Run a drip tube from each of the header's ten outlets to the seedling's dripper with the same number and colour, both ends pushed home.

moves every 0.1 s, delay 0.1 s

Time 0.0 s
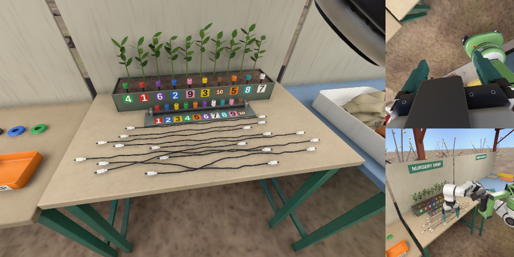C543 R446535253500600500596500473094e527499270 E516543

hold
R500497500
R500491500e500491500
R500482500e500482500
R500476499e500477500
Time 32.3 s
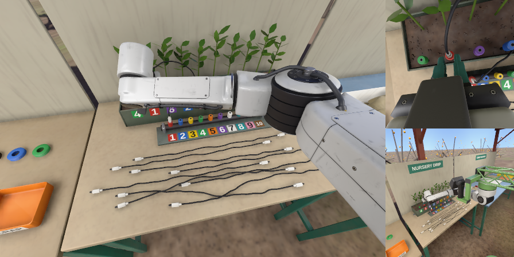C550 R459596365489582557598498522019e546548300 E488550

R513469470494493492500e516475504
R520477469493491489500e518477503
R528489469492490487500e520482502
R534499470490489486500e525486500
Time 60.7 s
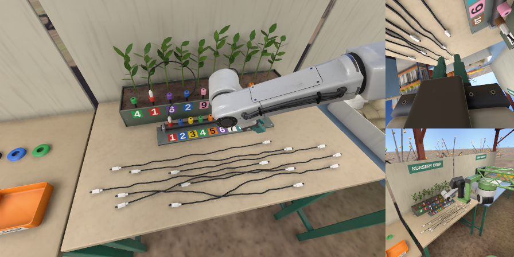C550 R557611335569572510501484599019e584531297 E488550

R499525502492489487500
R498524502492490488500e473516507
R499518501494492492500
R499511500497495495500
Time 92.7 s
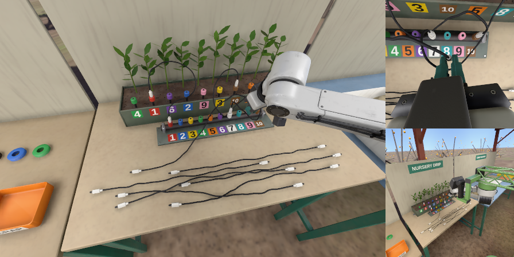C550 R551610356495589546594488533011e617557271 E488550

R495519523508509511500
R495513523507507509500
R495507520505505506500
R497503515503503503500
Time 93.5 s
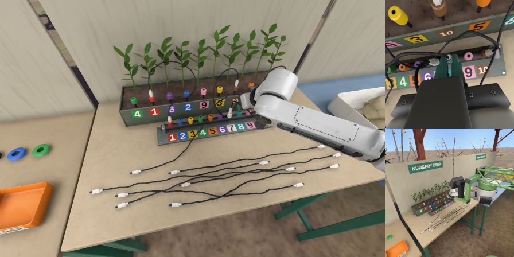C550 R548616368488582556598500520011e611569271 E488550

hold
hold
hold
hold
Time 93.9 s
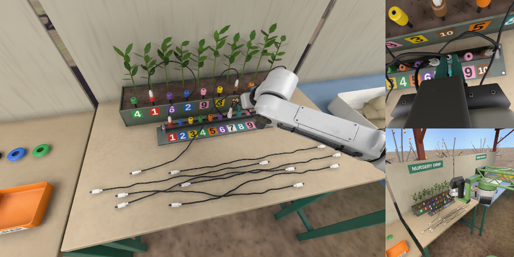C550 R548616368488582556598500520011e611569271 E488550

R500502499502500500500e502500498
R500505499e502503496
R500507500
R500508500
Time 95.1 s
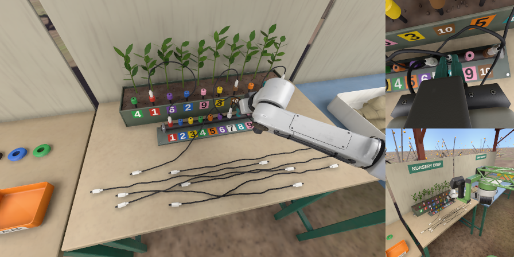C550 R548621368488581558598500520011e611573270 E488550

hold
R500521499
R500509499497500500500e499497503
R500498499499500500500e502494502
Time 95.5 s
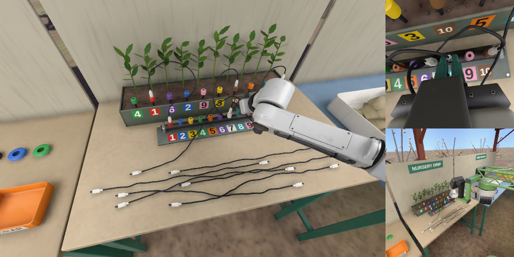C550 R548621368488580558598500521011e611572269 E488550

R500495499
R500494500500500500500
hold
hold
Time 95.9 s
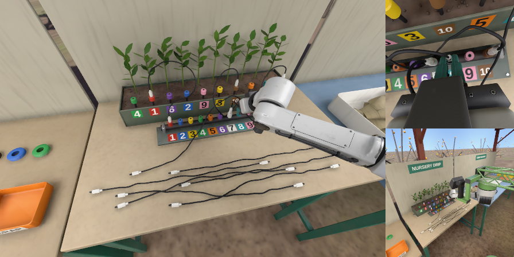C550 R548621368488581557598500520011e611571270 E488550

hold
hold
hold
hold
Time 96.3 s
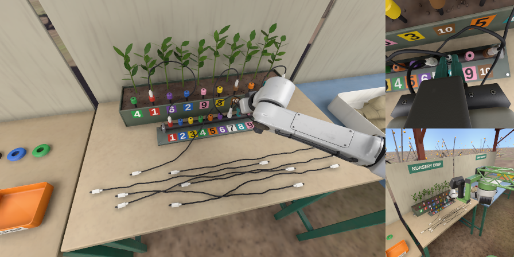C550 R548621368488581557598500520011e611571270 E488550

hold
R500495499501500500510
R500495499501500500508
hold
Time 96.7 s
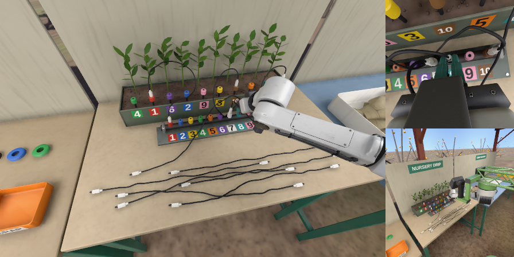C550 R548621368488582557598500520011e611571270 E488550

hold
hold
hold
hold
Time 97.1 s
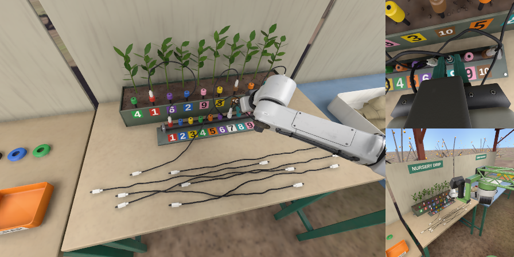C550 R548619368488581558598500520019e611571270 E488550

R500498496
R501493493
R502483486498502502500
R504473479496504503500
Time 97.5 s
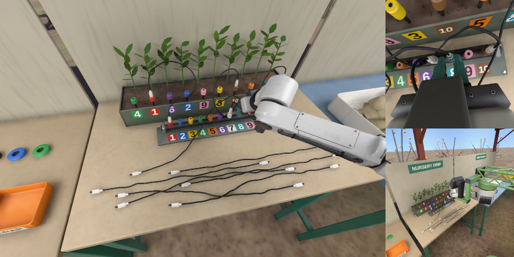C550 R549616365488581557598501519019e613570268 E488550

R505464473493505504500e516481494
R505459469491507505500e516476496
R501462466488509507500e512479498
R495468465487509507500e508483500
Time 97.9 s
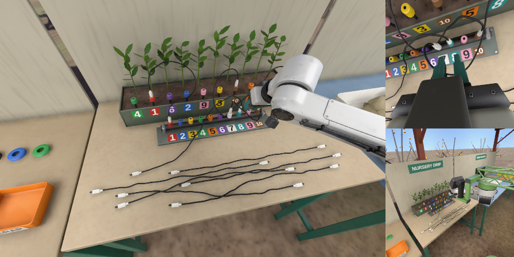C550 R550599351486587547599512507019e620562266 E488550

R487478466486510508500e502488504
R479486467486511508500e497493507
R474492468486511509500
R472494467485510509500
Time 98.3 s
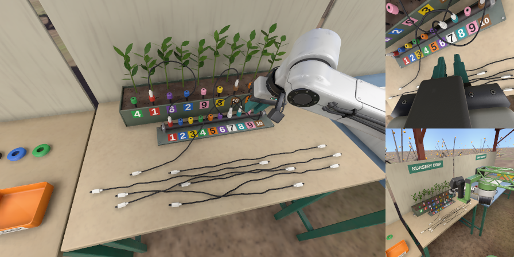C550 R543593339482593534597522491019e619559268 E488550

R472496467485510509500
R472496468485511508500
R471498471485511508500e489505509
R469500475486511508500e488506509
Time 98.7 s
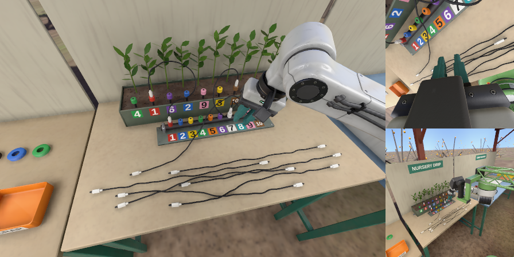C550 R529592324474595515590530468019e615562271 E488550

R466505481486511509500e484511510
R464510486486511509500e481515510
R463513490485511509500
R463513492486511509500
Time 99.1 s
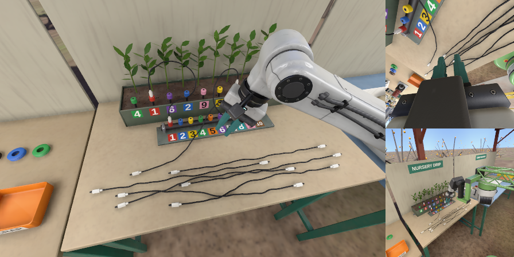C550 R514596319463593500579532447019e607568276 E488550

R462514493486510509500
R462514493486510509500
R462514493486511509500e478518504
R462513494486511509500
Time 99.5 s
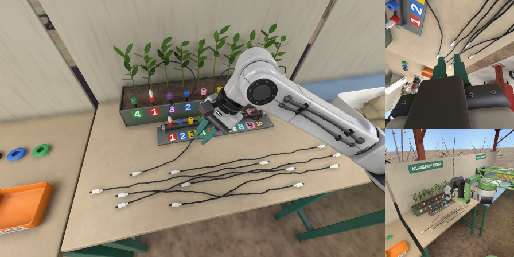C550 R498602316451586488566528430019e597576278 E488550

R463514494486511508500
R464516494487511508500
R465519494487511509500
R467521494486511509500
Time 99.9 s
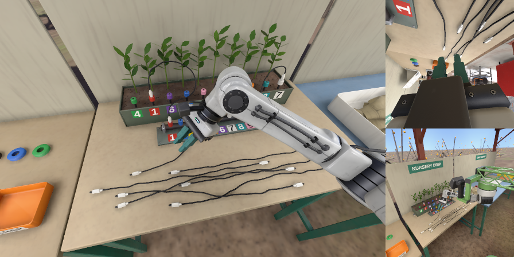C550 R485608313440578481552521417019e588585277 E488550

R469523495486511509500e482524489
R470524495487511509500e483523487
R471524495487511508500
R472523496487510508500
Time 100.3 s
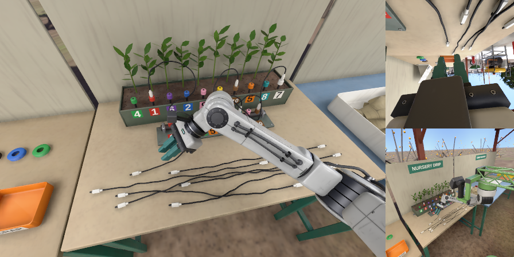C550 R472619311428565477537508407019e580595272 E488550

R478518497490508506500
R485512498494506504500
R493505499497503502500
hold
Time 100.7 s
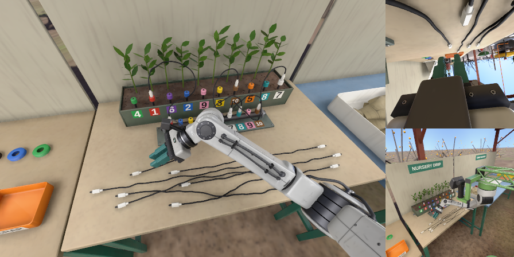C550 R465624310422558477528500404019e576601268 E488550

hold
R492503497
R482507494500501500500
R473511491e485504501
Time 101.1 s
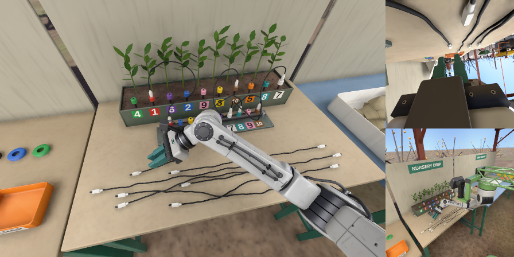C550 R460626309421557477528500404019e573601268 E488550

R470513491501502500500e483504501
R473515492e483504500
R479515493e486504499
R487513496
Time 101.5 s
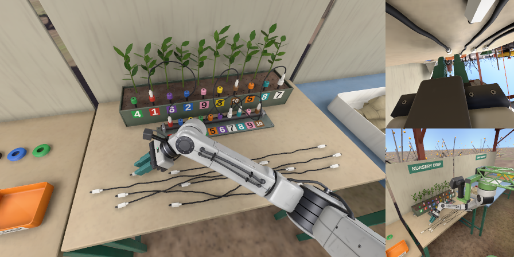C550 R450632306421558479526500404019e566603268 E488550

R493510497
hold
hold
R500500500
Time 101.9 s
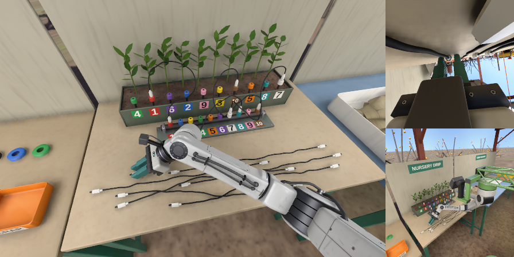C550 R449634305421558479526500403019e565604268 E488550

hold
hold
R500500500500500500481
hold
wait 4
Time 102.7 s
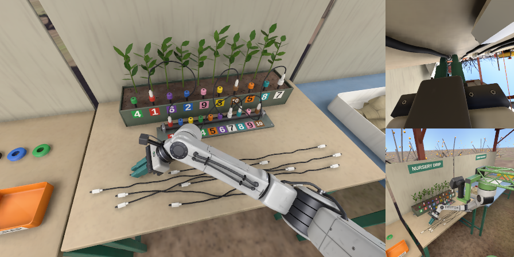C550 R449634305421557479526500403011e565604268 E488550

R500498500
R501493500
R506484502502499499500
R515475504504497497500
R525468507507494495500e518482515
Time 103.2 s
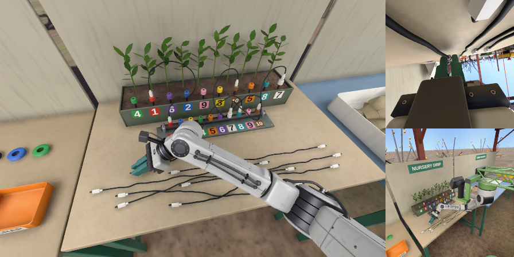C550 R451628306423560479528503404011e567602269 E488550

R533464509510491494500e524476519
R539463511512489493500e526472519
R541463511513489492500e526470518
R542463511513489492500e526468517
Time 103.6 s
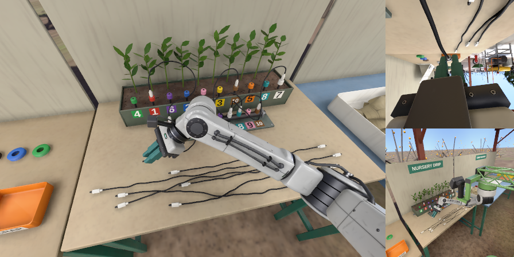C550 R467613310432570480541515410011e578591277 E488550

R542463512512489492500e525466516
R543463513512489491500e524466514
R543465514513490491500e524465512
R545471517513490492500e524468508
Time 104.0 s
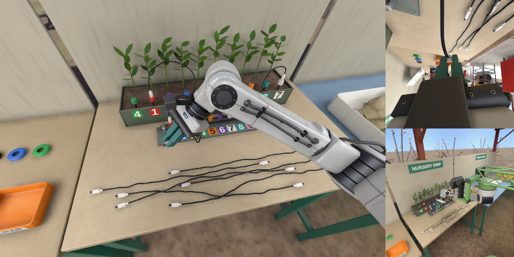C550 R485598316444581485557525421011e588577282 E488550

R547479521513489492500e524471503
R549486524513489492500e523476499
R551491527513489491500e523478497
R552494528513490491500e522481495
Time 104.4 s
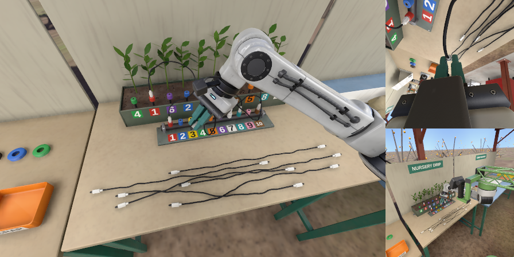C550 R508591327457590495573531439011e598566282 E488550

R552494528513490492500e522483493
R552494528513490492500e521484492
R551494529513489492500e519485492
R551494529513489491500e518486491
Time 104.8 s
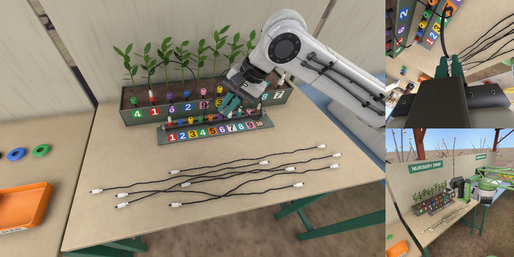C550 R527589338466594505583532455011e607560279 E488550

R552493529513490491500e518487490
R552493529513490492500e518487489
R551493529513490492500
R551493529514490492500
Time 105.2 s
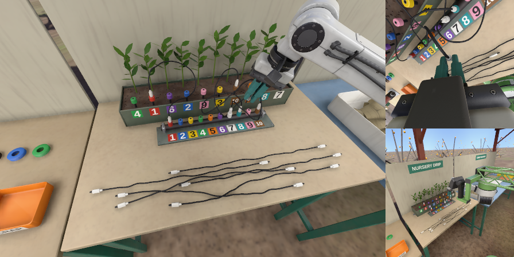C550 R551586352477595520593528476011e614554275 E488550

R551493529514490492500
R551492529513489491500e514491488
R551492529513489491500e513490489
R546495530513490492500e509496491
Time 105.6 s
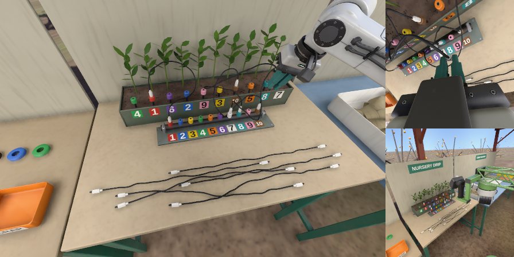C550 R570583362483593533598520494011e620551270 E488550

R537500532513491493500e504499496
R524507534512491493500
R510515536511492493500
R498521537510492494500
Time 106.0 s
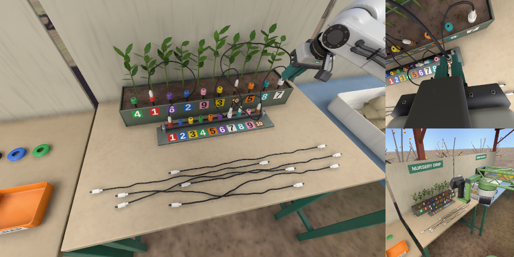C550 R582586377487588546599510509011e619552271 E488550

R493523537509493494500
R493522533508494495500
R493521528506496497500
R494516521504498498500e486504510
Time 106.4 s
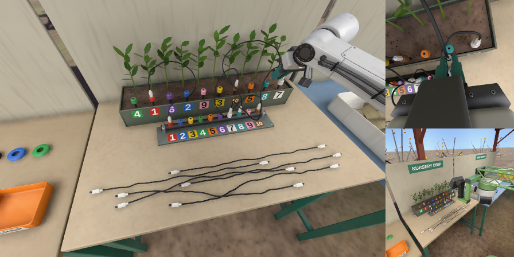C550 R580595391488583555598501519011e611557277 E488550

R495511514502499499500
R496506507501499500500
hold
R499500500
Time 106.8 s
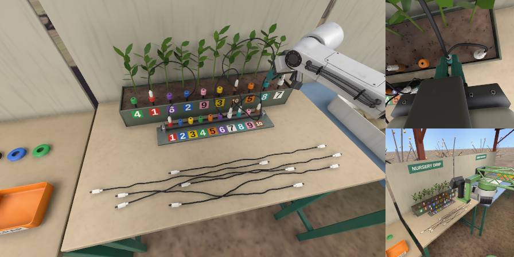C550 R579598395488582556598500520011e608557279 E488550

hold
hold
R500502500502500500500
R500505500
R500507499
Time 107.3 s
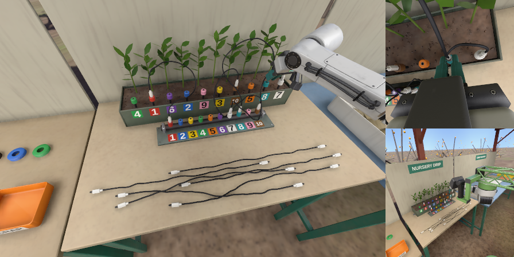C550 R578599395488581557598500520011e608559279 E488550

R500506499
R500508499
R500510500499500500500
R500515499497500500500
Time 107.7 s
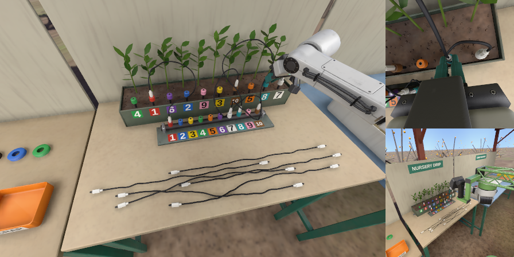C550 R579602395488581558598500520011e608560278 E488550

R500519499496500499500
R500522499496500499500
R500523499495500499500
R500523499
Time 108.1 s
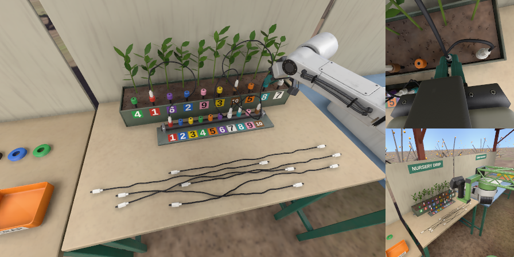C550 R579603395488581557598500521011e607561279 E488550

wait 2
R500521499495501499500
R500509499498501500500e499500502
R500498499500501501500e504496499
R500495500e502496500
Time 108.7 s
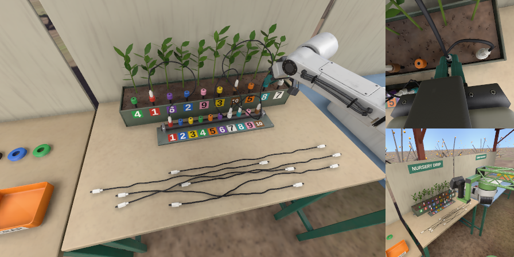C550 R578603395488581558598500520011e608560278 E488550

hold
R500495500501500500500
hold
hold
R500495500501500500510
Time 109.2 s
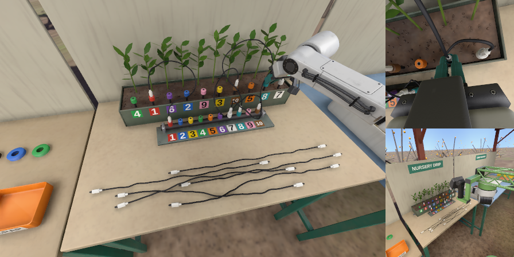C550 R578603395488581557598500520011e608560278 E488550

R500495500501500500508
hold
hold
R500500497
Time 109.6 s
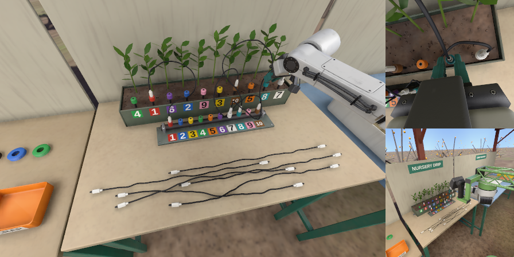C550 R578601395488581558598500520019e608559278 E488550

R501495494
R502487489499501501500
R503478482497502502500
R503471475495504503500
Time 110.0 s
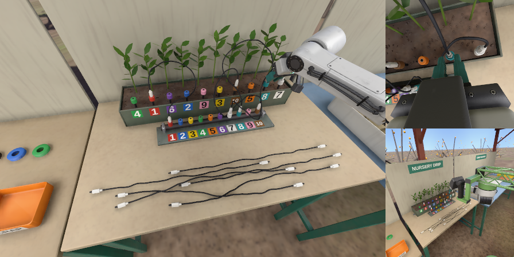C550 R579596390488581557598502519019e612558276 E488550

R502469469493507505500e518484489
R498476465490508507500
R493486462488509508500
R489496459487510509500
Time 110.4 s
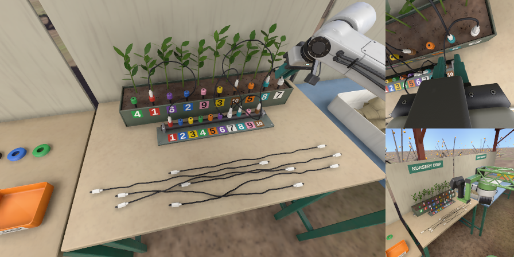C550 R578586374486588546599513505019e619554271 E488550

R486502458487511509500e509503489
R485505458486511509500
R484506458486511509500
R484506457486511510500
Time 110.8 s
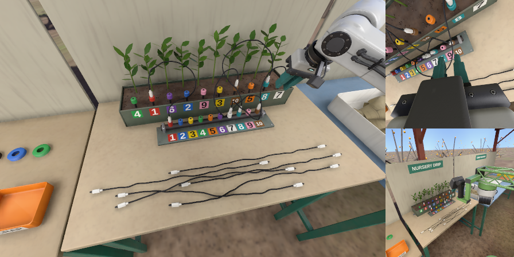C550 R573587359482592534596524488019e622557266 E488550

R483505457486511510500
R484505458486511509500e506510487
R483505458486511509500e506509487
R482505459486512510500e505511487
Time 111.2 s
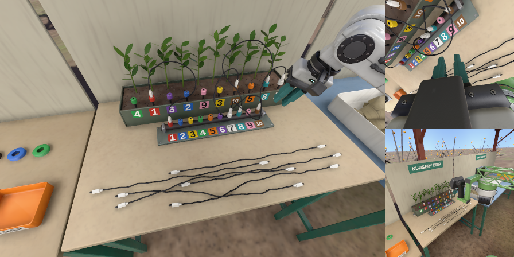C550 R566589342473594520589532467019e625561260 E488550

R480506461486511510500e502515488
R477508467486511509500e499515492
R471511474486511509500e495515497
R465514480487511509500e491517501
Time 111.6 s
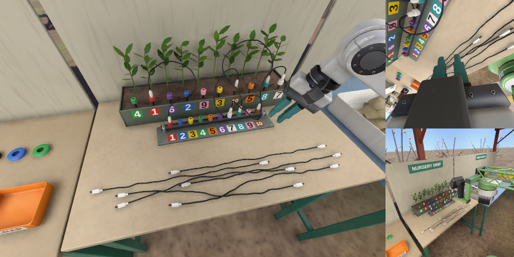C550 R555593327462592506576535444019e624567257 E488550

R462514484487511510500e487519504
R461514487487511510500e485520505
R461515488487511509500e485520504
R461515488487511509500e484521503
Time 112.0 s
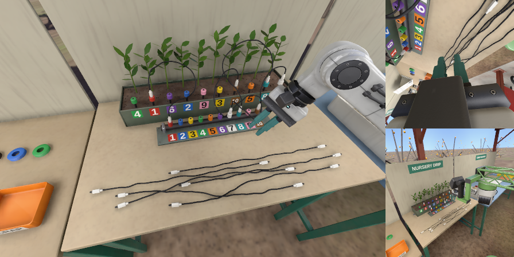C550 R541599322451587497562533429019e619575259 E488550

R461515488487511509500e483522501
R461515488487511509500e483523499
R461516488487511509500e482525497
R463518489488511509500e482527494
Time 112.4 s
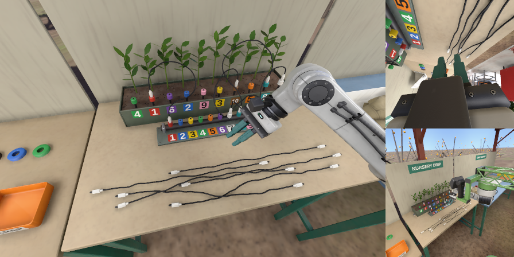C550 R522606316438578489544523413019e611585259 E488550

R465521489488511509500e481528490
R467523490488511509500e480528487
R468525490487511510500e479529484
R469525491488511509500e479528483
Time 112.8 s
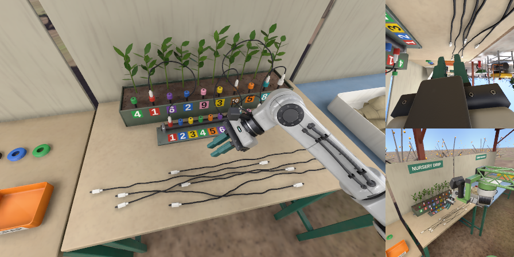C550 R510615312428568487529513405019e603597254 E488550

R471524492489510508500e479526483
R476520493491508507500e482521485
R483515495493506505500
R491507497496504503500
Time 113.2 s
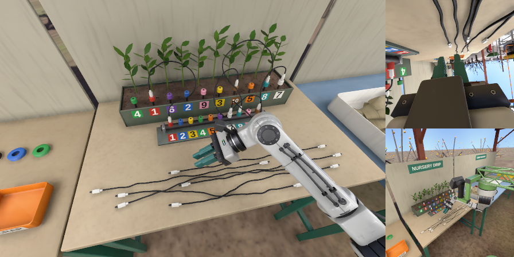C550 R500624310420558488516501401019e595605248 E488550

R496502498
hold
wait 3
R501500500
R501500501
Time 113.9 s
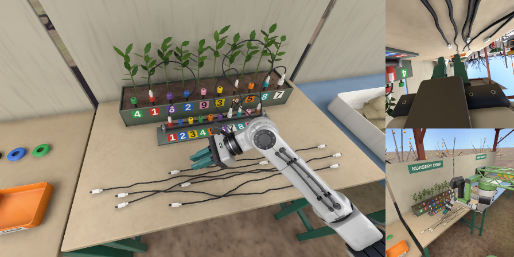C550 R499624309419557488515500401019e595606247 E488550

hold
hold
hold
R493503499
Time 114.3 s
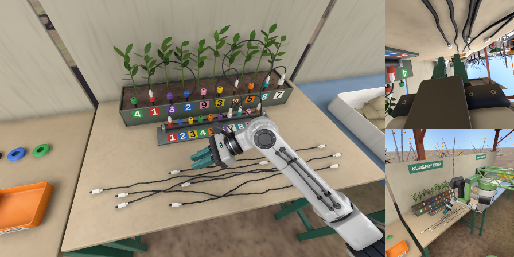C550 R499624309419557488515500401019e595606247 E488550

R485506498
R476509496500499500500
R471511496
R471513496500499500500
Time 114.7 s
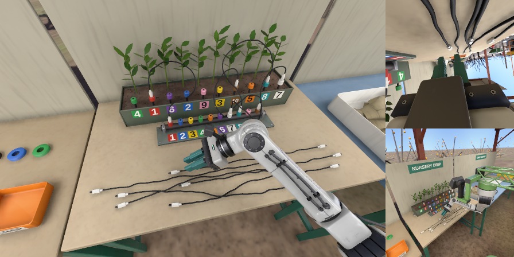C550 R490628308419557487516500401019e589608249 E488550

R474512497e487502507
R482510498
R490507499500500500500
R496505503
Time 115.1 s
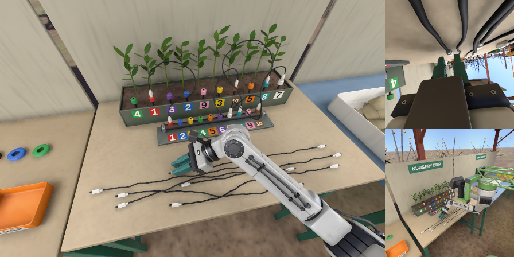C550 R482633307419557486517500401019e585609251 E488550

R498503506
R500504505
R500505501
R500503499
